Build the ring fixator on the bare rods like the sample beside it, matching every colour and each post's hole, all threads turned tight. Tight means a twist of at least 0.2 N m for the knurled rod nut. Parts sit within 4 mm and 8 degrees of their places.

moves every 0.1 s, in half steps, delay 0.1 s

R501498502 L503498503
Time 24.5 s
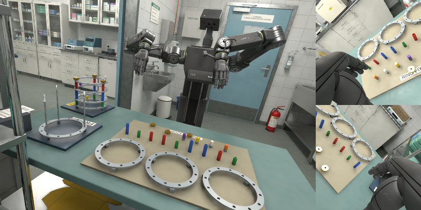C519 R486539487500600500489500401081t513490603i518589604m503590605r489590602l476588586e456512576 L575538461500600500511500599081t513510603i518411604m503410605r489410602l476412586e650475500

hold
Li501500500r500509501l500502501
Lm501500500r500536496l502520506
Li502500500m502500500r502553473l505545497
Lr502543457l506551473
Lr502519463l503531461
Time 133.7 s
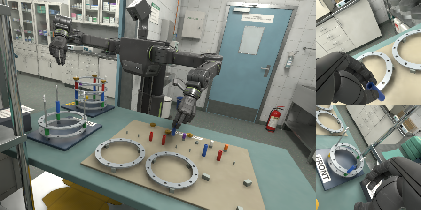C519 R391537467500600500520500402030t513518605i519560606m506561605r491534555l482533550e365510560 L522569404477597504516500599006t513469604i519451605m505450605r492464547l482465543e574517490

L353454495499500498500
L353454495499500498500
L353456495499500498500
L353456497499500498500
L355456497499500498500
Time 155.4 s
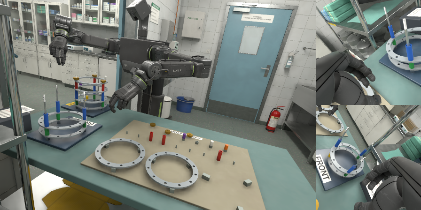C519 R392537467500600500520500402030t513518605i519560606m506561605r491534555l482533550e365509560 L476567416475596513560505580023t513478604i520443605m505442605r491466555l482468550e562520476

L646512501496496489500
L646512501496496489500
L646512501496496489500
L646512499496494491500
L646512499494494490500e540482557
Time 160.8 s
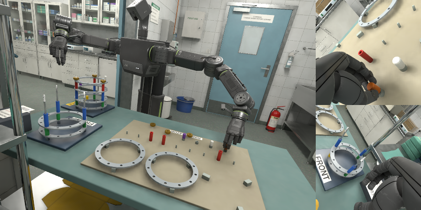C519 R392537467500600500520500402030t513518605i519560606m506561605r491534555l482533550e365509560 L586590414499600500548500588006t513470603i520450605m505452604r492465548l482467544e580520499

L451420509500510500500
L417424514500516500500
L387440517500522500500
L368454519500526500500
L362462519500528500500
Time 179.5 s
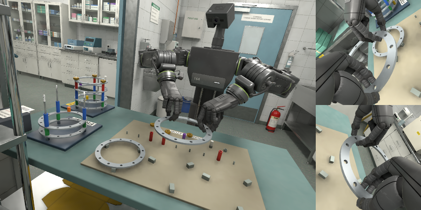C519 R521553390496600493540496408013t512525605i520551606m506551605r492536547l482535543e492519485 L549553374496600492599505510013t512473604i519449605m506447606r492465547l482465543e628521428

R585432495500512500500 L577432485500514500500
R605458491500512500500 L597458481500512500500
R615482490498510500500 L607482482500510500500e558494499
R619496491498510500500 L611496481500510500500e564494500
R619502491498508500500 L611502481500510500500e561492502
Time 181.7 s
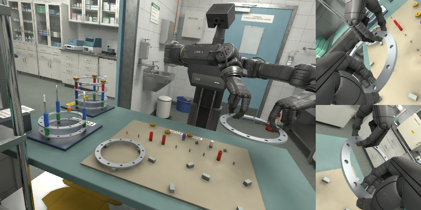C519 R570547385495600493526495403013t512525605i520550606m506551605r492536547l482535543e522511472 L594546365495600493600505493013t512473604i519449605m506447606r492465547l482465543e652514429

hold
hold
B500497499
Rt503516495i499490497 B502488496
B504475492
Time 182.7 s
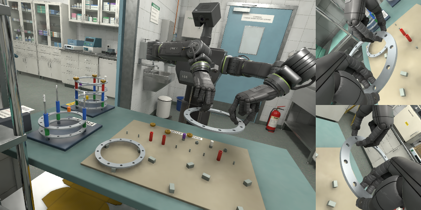C519 R535547394494600494520495402013t513525605i521550606m506551605r492536547l482535543e489511485 L559546373494600494599505488013t512474604i519449605m505448605r492464547l482465543e617514434

B507441481
B507446483
B506454485
B505465488
B503477492
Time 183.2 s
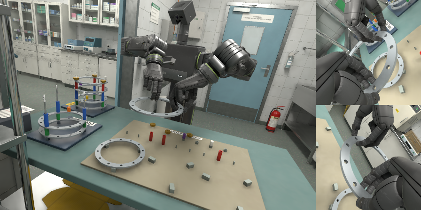C519 R498547407494600494514495401013t513525605i521550606m506551605r492536547l482535543e460511500 L520546384494600494598505481013t512474604i519449605m505448605r492464547l482465543e584514441

B502489496
B502492497
B505484495
R497498503500502500500 B508471491
L481496510 B512459487
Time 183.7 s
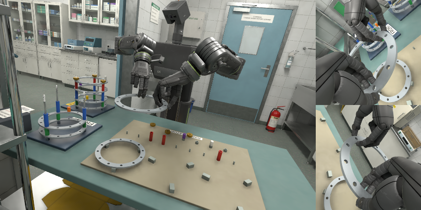C519 R490547410493600494512495401013t513525605i521551606m506551605r492536547l482535543e450511504 L511547386493600495598506479013t512474604i519449605m505448605r492464547l482465543e572514443

B514449483
B516443481
B517440481
B517441481
B515444482
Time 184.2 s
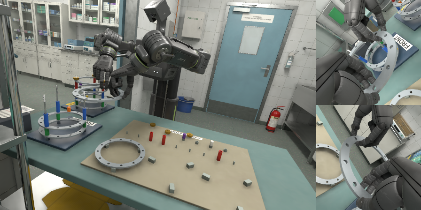C519 R448547423494600495504495400013t513525605i521550606m506551605r492536547l482535543e416511520 L467546398494600495596505473013t512474604i519449605m505448605r492464547l482465543e534514450

B513451483
Ri497489496 B511459486
B509470490
B505482495
hold
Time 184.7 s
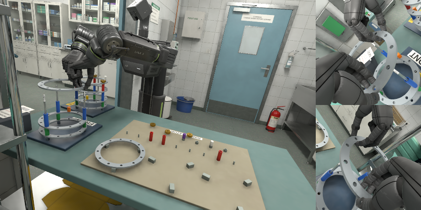C519 R418547435494600495499495400013t513525605i520550606m506551605r492536547l482535543e395510531 L436546410494600495595504468013t512474604i519449605m505448605r492464547l482465543e510514456

hold
hold
hold
hold
hold
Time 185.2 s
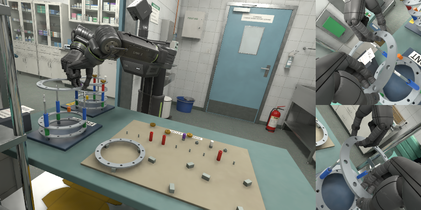C519 R419547434493600495499495400013t513525605i520550606m506551605r492536547l482535543e395511531 L437547409493600495595505468013t512474604i519449605m505448605r492464547l482465543e509514456

hold
Lt500487496i500504499
hold
hold
hold
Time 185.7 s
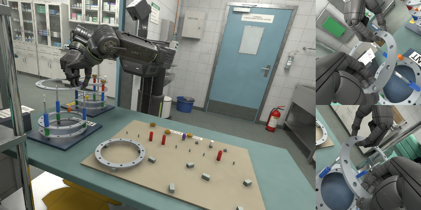C519 R419547435493600495499495400013t513525605i520550606m506551605r492536547l482535543e395511531 L437547409493600495595505468013t511474604i520449605m505447605r492464547l482465543e509514456

R497506505 L497506505
R494514507498500501500 L494514507498500501500
R492522506497500503500 L492522506497500503500
R492524506 L490522506
R493518504
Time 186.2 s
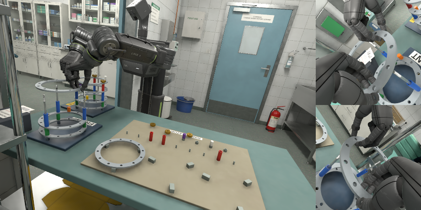C519 R418549435492600494499494400013t513525605i520550606m506551605r492536547l482535543e393512532 L436549409492600494595506468013t511474604i520449605m505447605r492464547l482465543e510516456

L497508505
hold
hold
Lt502487496i500505498
hold
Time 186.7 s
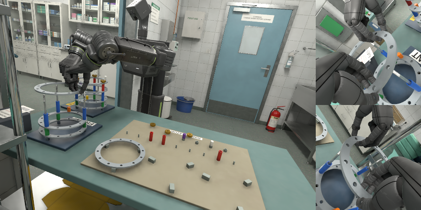C519 R417551435492599494499494400013t513525605i520550606m506551605r492536547l482535543e393513532 L435551409492599494595506468013t512474604i520449605m505447605r492464547l482465543e510516456

R501500504 L499500504
R501504504498502501500 L499504504500502502500
R501510504 L501510504
R501516504 L501516504
R501518504 L501518504
R501518504 L501516504
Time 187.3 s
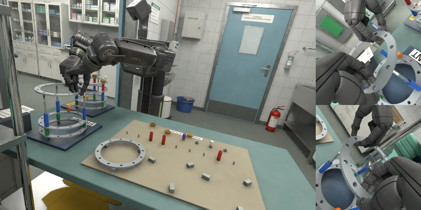C519 R417553435491599493498493400013t513525605i520550606m506551605r492536547l482535543e393514532 L435553409491599494594507467013t512474604i520449605m505448605r492464547l482465543e510518456

R499512504 L499512504
hold
R499502504
hold
L501498504
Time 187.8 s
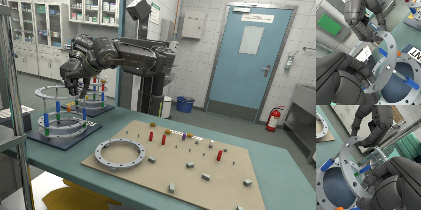C519 R417555435491599493498493400013t513525605i520550606m506551605r492536547l482535543e393515532 L435555409491599494594507467013t512474604i520449605m505448605r492464547l482465543e510519456

hold
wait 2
R501506504 L501506504
R501518504 L501518504
R501538504500500498500 L501538504
R499554504 L499556504500500498500
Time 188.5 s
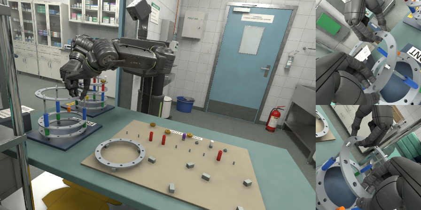C519 R417557435491599493498493400013t513525605i520550606m506551605r492536547l482535543e393516532 L435557409491599494594507467013t512474604i521449605m505447605r492464547l482465543e510519456

R499562504 L499560504
R499558504 L499556504
R501544504 L501544504
R501530504500500500500 L501532506
R501518504
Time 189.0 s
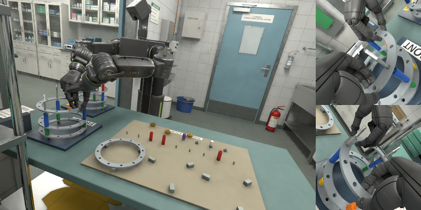C519 R417568435492599494498494400013t513525605i520550606m506551605r492536547l482535543e393522532 L435568409492599494594506467013t512474604i521449605m505447605r492464547l482465543e509524457

Rt501512497i499492498m499495498 Lt502490497i499503499m499506497
Rt500504499i500497499m500498499 L499500504t501497499i500501500m500502499
R499498504500500500500t500499500i500501500m500501500 Lt500501500i500499500m500499500
Lt500501500i500499500m500499500
Rt500499500i499502500m500502500 L501498504t500502500i500498500m500498500
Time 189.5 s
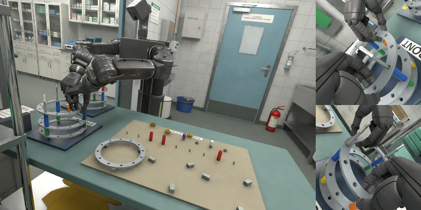C519 R417570435492600494498494400016t513523605i520552606m506552605r492536547l482535543e393523532 L435570409492599494594506467016t512476604i520448605m505446605r492464547l482465543e509526457

Rt500498500i499502500m500503500 Lt500502500i500497500m500498500
Rt500495500i500507500m500506500r500499501l500499501 Lt500505500i500495500m500495500r500501501l500500501
Rt500494500i500508499m500506500r500498503 Lt500504500i500495500r500500503
Rt500497500i501505499r500499505l501498504 Lr500502505l500501503
Rm500502500r500499504l500499503 Lr500501503l501503504
Rt500501500l501498503 Li499499500r500502503l501502505
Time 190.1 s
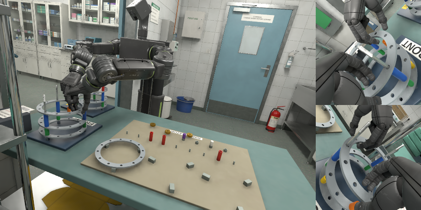C519 R417570435492600494498494400029t512518605i519560606m506559605r492534550l482534544e393523532 L435570409492599494594506467026t512480604i520442605m505441605r492465550l482465544e509526457

Rr500500502l500500504 Lr500501503
Rr500500502
Ll500500501
Rr500500502 Lr500500501l500500501
hold
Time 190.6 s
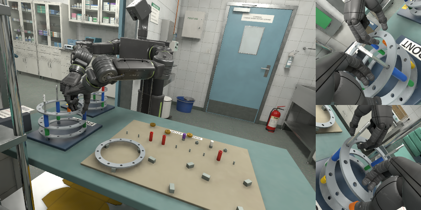C519 R417570435492600494498494400028t512519605i520560605m506559605r492534555l482533550e393523532 L435570409492599494594506467027t512481604i520441605m505441605r492467555l482468550e509526457

Lr500500501
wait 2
R498482508t500499500i500501500m500501500e498486500 L501482504t501499500m500501499
R494462515 L509464506500498500500t501495499i500502500m500503499r500500499e507482497
R485430529500498500500 L537452511504488499500t500499500i500501500m500502500r499500500e546474498
R473406545502496499500 L569454512509478498500t500498500m500501500
R458398566503490497500 L601474515515466499500t501493499i500503499m500503499r500499499l500499499
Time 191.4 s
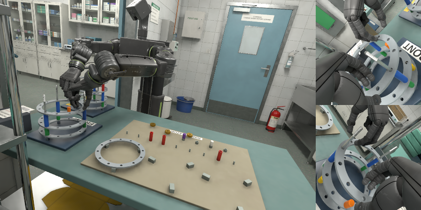C519 R415561438492600494499494400030t512518605i520561605m506560605r492534555l482533550e389518534 L439564410492600495596506472023t513478604i519442605m505443605r491467555l482468550e516522457

R442402583505486495500 L622498514516460500500t500501500i500499500m501500500r500500501l500499500
R426412596506482493500 L632518514519456498500t500496500i500502500m500503500r500500499
R417420602506480491500e412474588 L636526515521454499500t499504501i500500501m500499501r500500501l500500501
R412428605508478492500e422474587 L636530515521452499500
R417432602508478492500 L638530516521452499500
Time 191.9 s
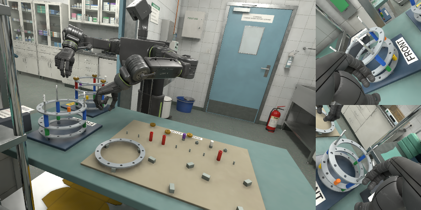C519 R403545454496600496509497400030t512518605i520561605m506560605r492534555l482533550e375512546 L462566412493600505600507499020t513476604i520443605m505444605r492466555l482467550e537523461

R434448583508482494500 L639530514521454499500m500499500
R451462562505486495500 L639530514521454499500
R471480536 L639530514521454499500
R485490519 L637532513519454498500
L624540512519458498500
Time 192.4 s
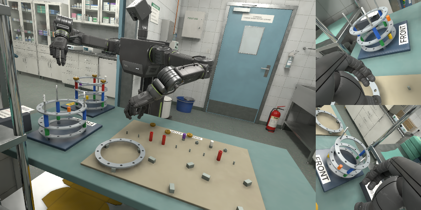C519 R392537467500600500519500402030t512518605i520561605m506560605r492534555l482533550e365510559 L490572415490598516594505532023t512479604i520443605m505443605r492466556l482467550e558522472

L606548510515464497500
L574552509511474498500
L542550506
L518536504
L505520503500498498500
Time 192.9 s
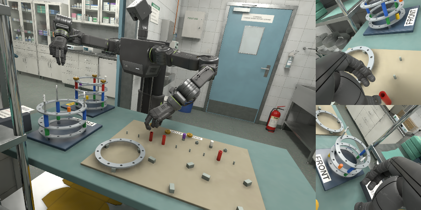C519 R392537467500600500519500402030t512518605i520561605m506560605r492534555l482533550e364510560 L507583416486597522586500551023t512479604i520443605m505443605r492466556l482467550e567520480

L501506502
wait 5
L500498502
hold
hold
L496510507
